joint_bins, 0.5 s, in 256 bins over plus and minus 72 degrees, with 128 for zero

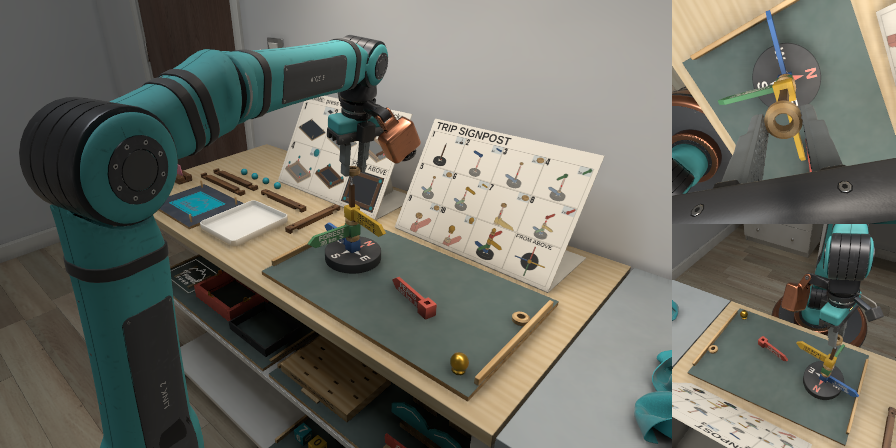R joints -25 -1 94 7 83 116, 595 277 243, 0 14 -99, 100 -3 0, 31. Camera 39 -519 624, 47 75 -47, 83 -55 -3

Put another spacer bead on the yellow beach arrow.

128 128 132 128 123 128 46
